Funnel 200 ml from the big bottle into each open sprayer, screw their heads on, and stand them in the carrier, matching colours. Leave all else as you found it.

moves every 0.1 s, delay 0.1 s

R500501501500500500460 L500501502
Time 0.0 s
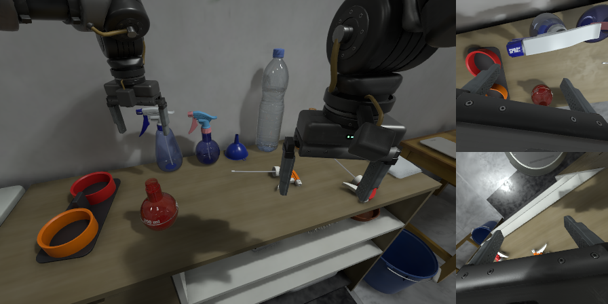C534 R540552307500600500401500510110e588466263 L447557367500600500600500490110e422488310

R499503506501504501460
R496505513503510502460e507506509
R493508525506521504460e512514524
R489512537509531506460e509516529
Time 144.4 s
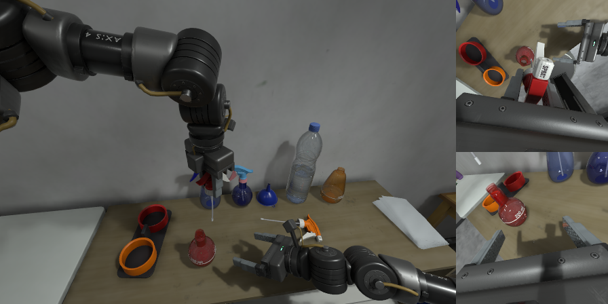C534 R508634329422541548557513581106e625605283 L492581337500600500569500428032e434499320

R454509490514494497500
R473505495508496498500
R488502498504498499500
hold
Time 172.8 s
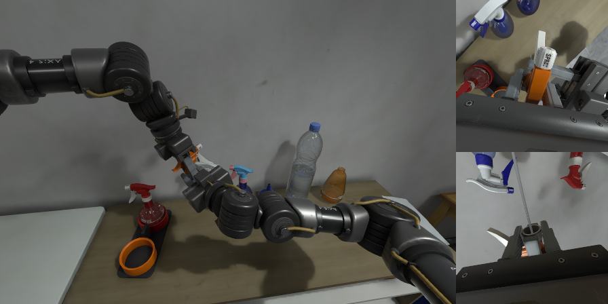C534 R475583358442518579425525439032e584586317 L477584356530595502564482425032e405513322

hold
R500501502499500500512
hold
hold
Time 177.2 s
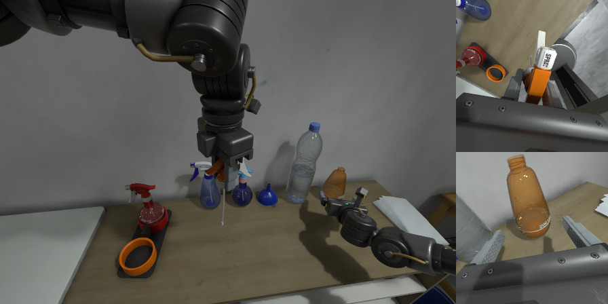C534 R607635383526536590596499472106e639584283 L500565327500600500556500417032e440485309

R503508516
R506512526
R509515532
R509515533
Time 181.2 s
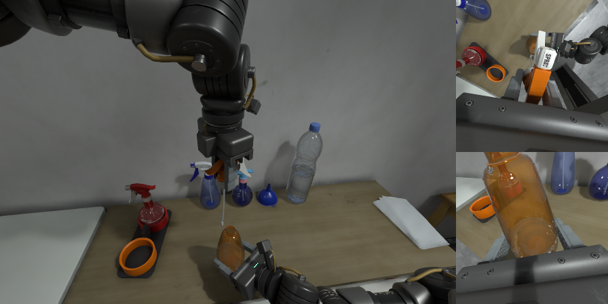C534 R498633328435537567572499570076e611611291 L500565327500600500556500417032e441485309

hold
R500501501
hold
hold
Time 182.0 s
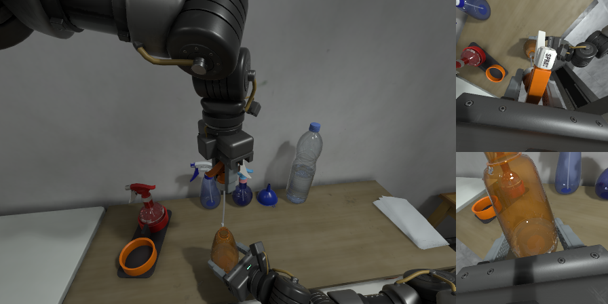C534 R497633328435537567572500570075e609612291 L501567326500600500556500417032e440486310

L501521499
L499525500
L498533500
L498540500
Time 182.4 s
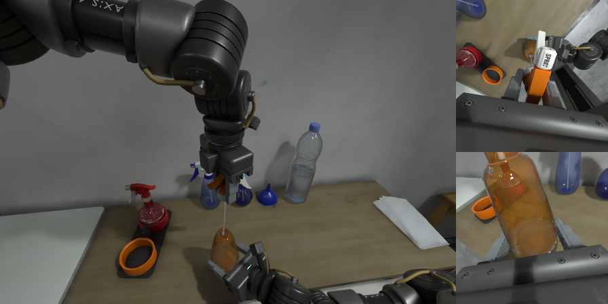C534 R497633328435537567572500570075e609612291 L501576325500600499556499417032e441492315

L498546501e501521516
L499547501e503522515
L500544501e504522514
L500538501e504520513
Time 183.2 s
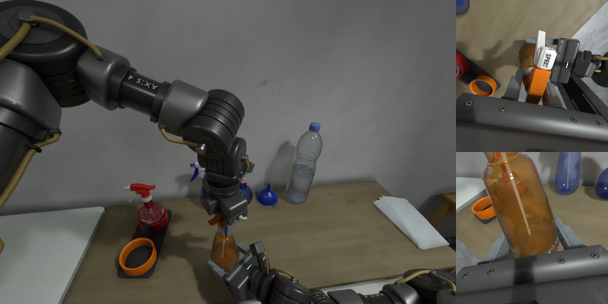C534 R497633328435537567572500570075e609612291 L500601325500600499556499417032e443506325

hold
hold
L501502502497500502500
L502503503494500505500
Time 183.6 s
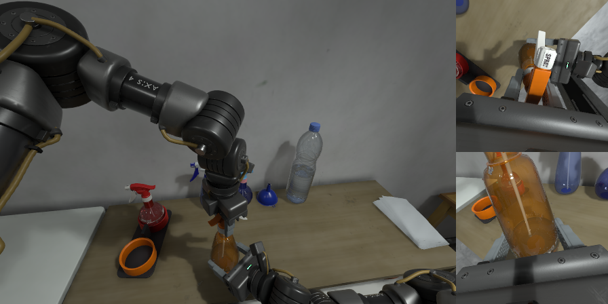C534 R497633328435537567572500570075e609612291 L500601325499600498556499417032e444507325

L503505503492500508500
L503506503493500508500
L501506501495500505500
L498505500
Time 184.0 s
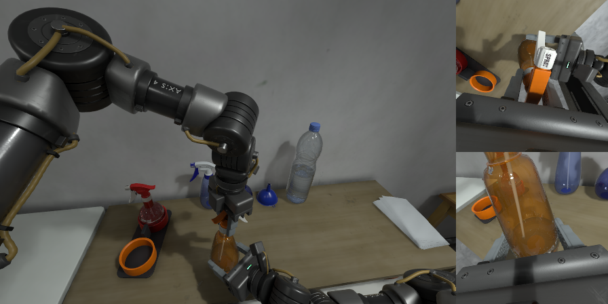C534 R497633328435537567572500570075e608612291 L501603326490599488557496418032e451508325

L496504499
L496503498
L498503498501500499500
L499503499503500497500
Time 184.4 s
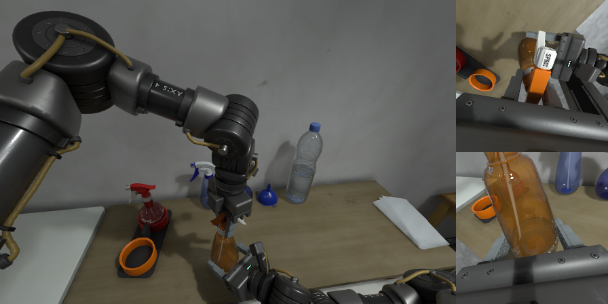C534 R497633328435537567572499570076e609612291 L500604325490599489557496418032e450509326

L500503501506500494500
L500503502507500492500
L501503502506501493500
L502502503504500496500
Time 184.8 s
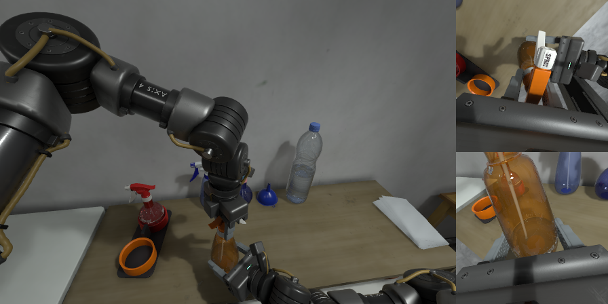C534 R498633328435537567572499570075e609612291 L500604325500600498556498417032e445509327

L502502502
hold
hold
hold
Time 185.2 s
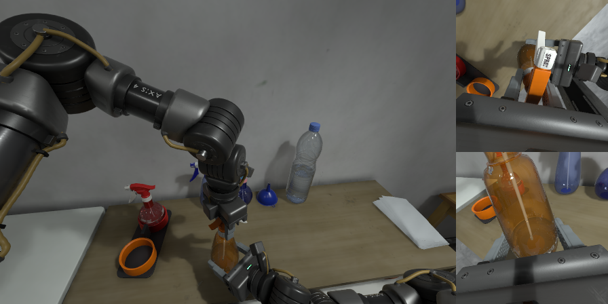C534 R497633328435537567572500570075e609612291 L500605325500600499556499417032e444509327

hold
hold
L500503502500493500500
L500506502500485500500
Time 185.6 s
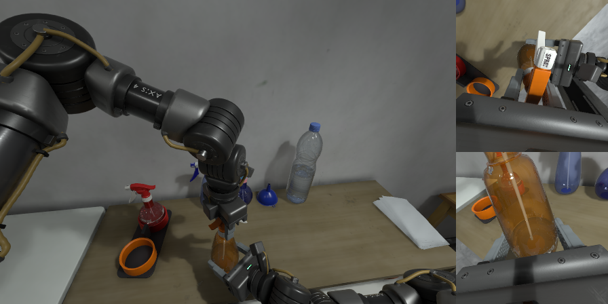C534 R497633328435537567572500570075e609612291 L500605325500600499559499419032e444509327

L500507501500480499500e500501500
L500507501500483499500e499500500
R500501501501498500500 L500504501501496500500
R501499502501497500500 L500503502501513500500
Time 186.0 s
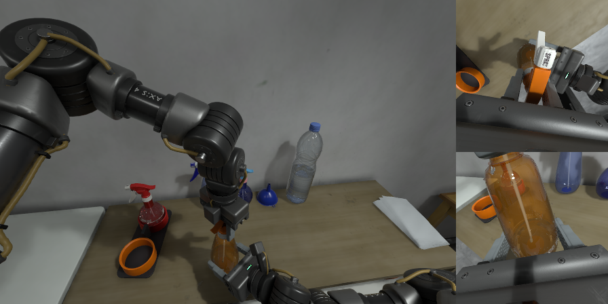C534 R498634328434537566571499571076e609611291 L500606325501600500572499430032e444511327

R499499501500494501500 L500503501500533500500
R499499501500491500500 L499503501500548501500
R499500501500489500500 L500503501500555501500e507490494
R500500500500489500500 L500503501500557501500
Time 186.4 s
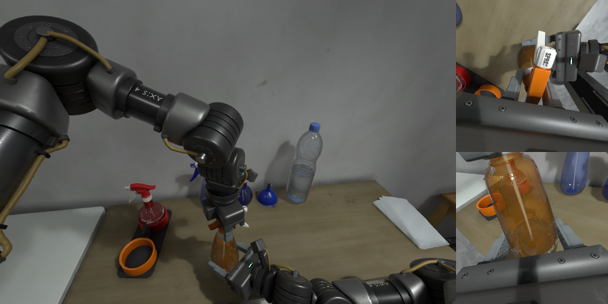C534 R497634328427537558562499579076e613604295 L500606325501600499517499401032e445509326

R501500500500489500500 L500503500500557501500
R500500499500490500500 L499503500500557501500e507490494
R500500500500490500500 L499503501500557501500
R500500500500490500500 L498503501500557502500
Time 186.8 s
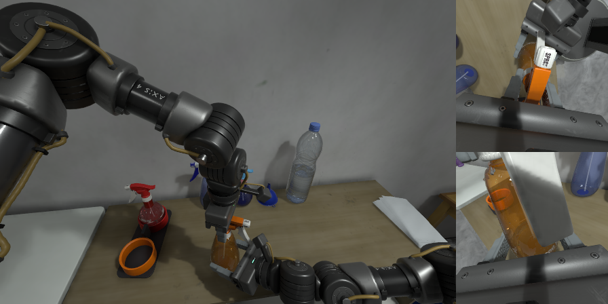C534 R497634327420537547550499586076e616597298 L500606325500600499444499417032e446506325

R501500500500489500500 L499503501501556501500e508489492
R501500500500489500500 L498503501501556502500
R501500500500490500500 L498503501501556502500
R501500500499490500500 L498503501501557502500e507490493
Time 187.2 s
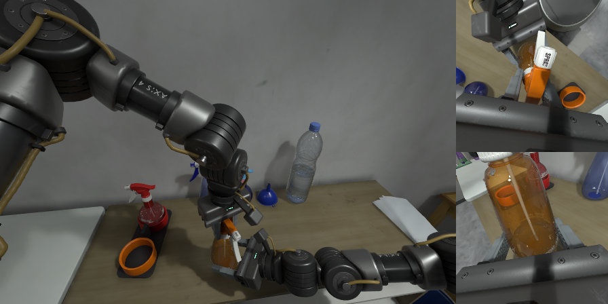C534 R497633327414537535537498593076e617591300 L500606325499600501402500479032e448503323

R501500500499490500500 L498503502500557502500
R501500501499490501500 L498503502501557502500e507489492
R501501500499489501500 L498503501501557501500
R501500500500489500500 L498502501501557501500e506489492
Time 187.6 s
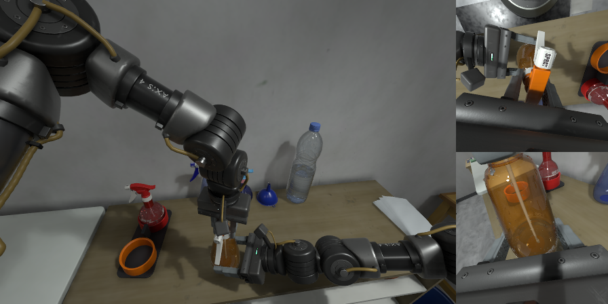C534 R497633326410537522523498597076e618587302 L500607325500600501415499552032e449500321

R501500500499490500500 L498502501501557502500
R500500500499490500500 L498502502501557502500
R501501500499490500500 L498503502501557502500e506491492
R501501501499489500500 L498503502501557501500
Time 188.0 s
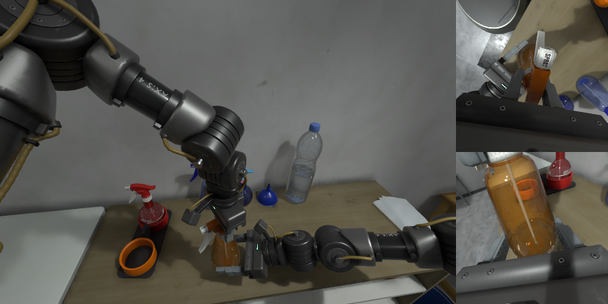C534 R497634326408537511512498599076e617583305 L500607325501600502466499594032e451498319

R501501500499489500500 L499503501501557501500
R501500500499490500500 L499502501501557502500e506490492
R500500500499490501500 L499502501501557502500
R501500500499490500500 L499502501501557501500e500497498
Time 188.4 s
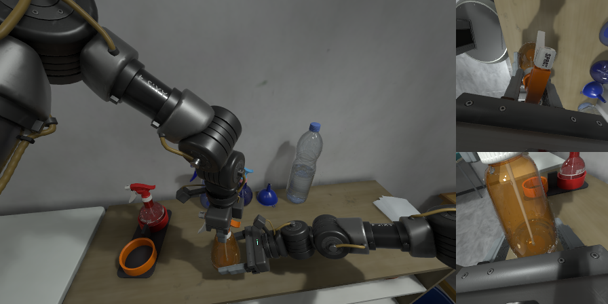C534 R497633326407537496495498600076e614580307 L500607325502600502550497587032e452496317

R501501501499489500500 L499503502500556501500
R500501501499490500500 L499503502500556501500
R500501501499490500500 L499503501500556501500
R501500500500490500500 L500502500500555501500
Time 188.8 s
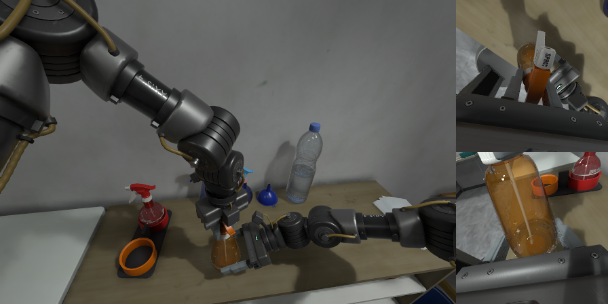C534 R497634325409538485483499599076e611578310 L500607326503600501595497530033e452496317

R501500499500490500500 L501501499500549501500
R501500500500491500500 L500501500500539501500
R500501499499493500500 L500501500499524501500
L500500501500512501500
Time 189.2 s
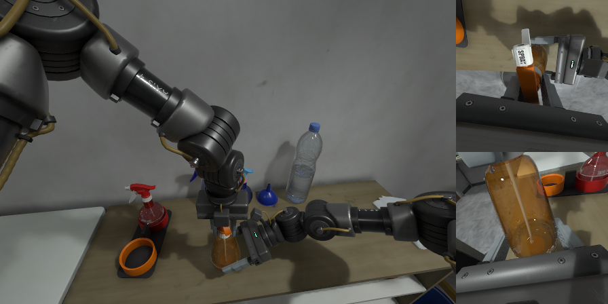C534 R497633325410538478476499597076e609576312 L500607325502600500599498489033e453495317

R500501500 L500498501
R501501500500496500500 L500497501500504500500
hold
L500499501
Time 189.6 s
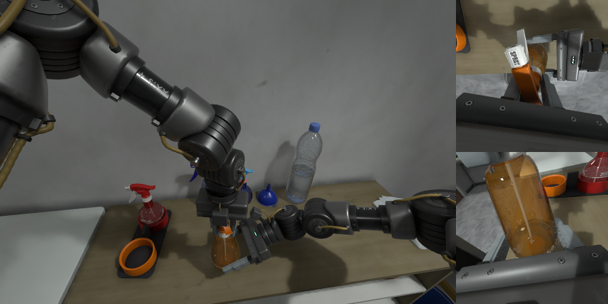C534 R497633326410537477475499597076e608576312 L500606326502600500599498486032e452495316

hold
hold
hold
hold
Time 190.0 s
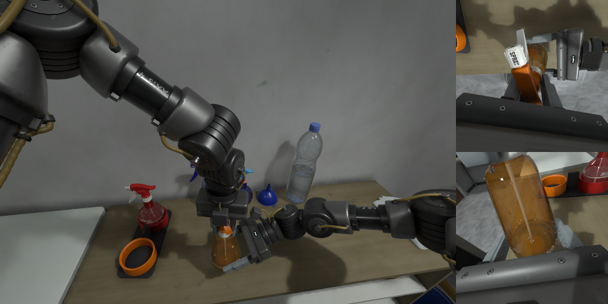C534 R497633325410537477475499597076e608576312 L500606325502600500599498486032e453495316

hold
hold
hold
hold
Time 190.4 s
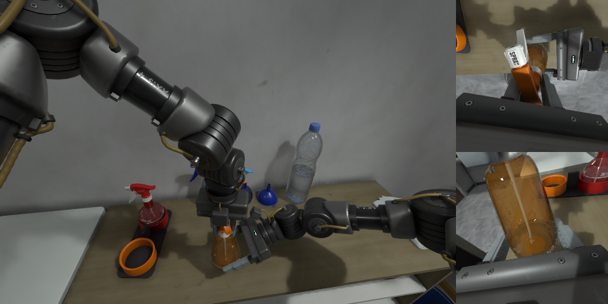C534 R497633325410537477475499597076e608576312 L500606325502600500599498486032e453495316

hold
hold
hold
hold
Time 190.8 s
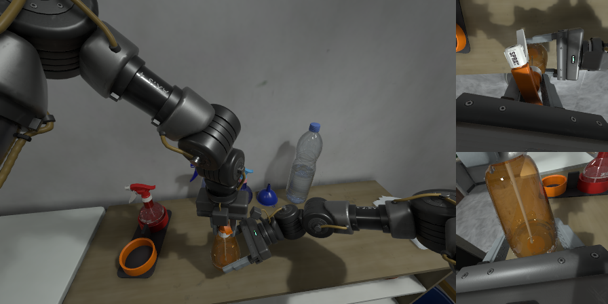C534 R497633325410537477474499597076e608576312 L500606325502600500599498486032e453495316

hold
hold
hold
hold
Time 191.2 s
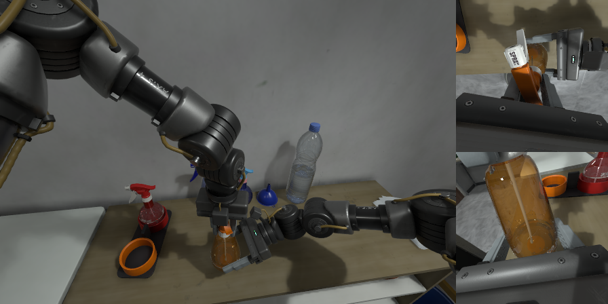C534 R497633325410537477474499597076e608576312 L500606326502600500599498486032e453495316

hold
hold
hold
hold
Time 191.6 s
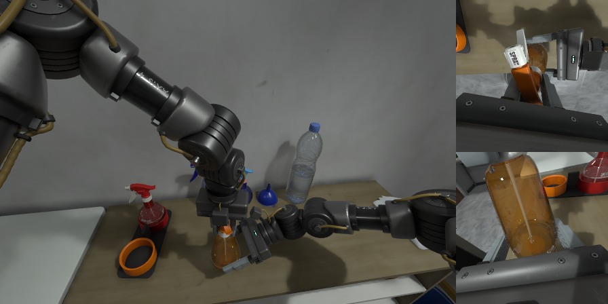C534 R497633325410537477474499597076e608576312 L500606325502600500599498486032e453495316

hold
hold
hold
hold
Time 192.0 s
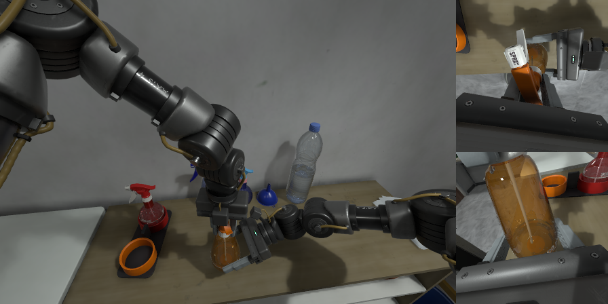C534 R497633325410537477474499597076e608576312 L500606325502600500599498486032e453495316

hold
hold
hold
hold
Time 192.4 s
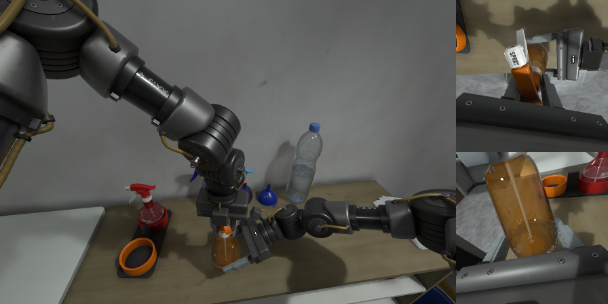C534 R497633325410537477474499597076e608576312 L500606325502600500599498486032e453495316

hold
hold
hold
hold
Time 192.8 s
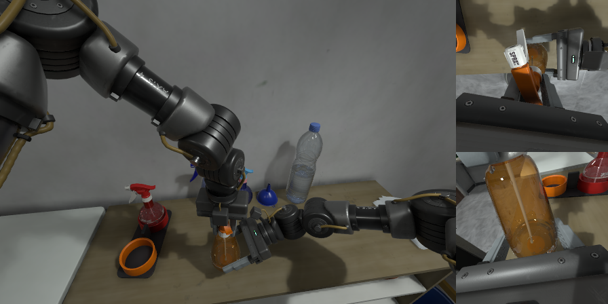C534 R497633325410537477474499597076e608576312 L500606325502600500599498486032e453495316

hold
hold
hold
hold
